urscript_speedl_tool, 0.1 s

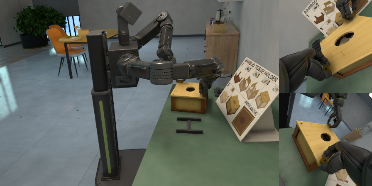R 308 483 1145, 0 100 -1, -10 1 100, 17, tips 11 24 104, 19 54 105, 5 53 105, -8 34 48, -18 34 43. L 221 481 1379, -1 100 0, -99 -1 16, 17, tips 12 -24 104, 20 -51 105, 5 -54 105, -8 -36 47, -18 -35 42. Base. Camera 592, -2 37 93, 100 6 0

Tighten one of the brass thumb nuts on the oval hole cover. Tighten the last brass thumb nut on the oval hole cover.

speedl(in_tool([0.001, 0.004, -0.006, 0.00, -0.01, 1.94]), a=5) # right
rq_move(248) # right
set_thumb([0.000, 0.000, 0.000]) # right
set_index([0.000, 0.000, 0.000]) # right
set_middle([0.000, 0.000, 0.000]) # right
set_ring([0.000, 0.000, 0.000]) # right
set_little([-0.003, 0.009, 0.002]) # right
speedl(in_tool([-0.004, 0.004, 0.005, 0.03, -0.01, 1.92]), a=5) # left
rq_move(250) # left
set_thumb([0.006, -0.013, -0.010]) # left
set_index([-0.004, 0.013, -0.010]) # left
set_middle([0.002, 0.016, -0.011]) # left
set_ring([0.000, 0.000, 0.000]) # left
set_little([0.000, 0.000, 0.000]) # left
set_base([0.000, 0.000, 0.00])
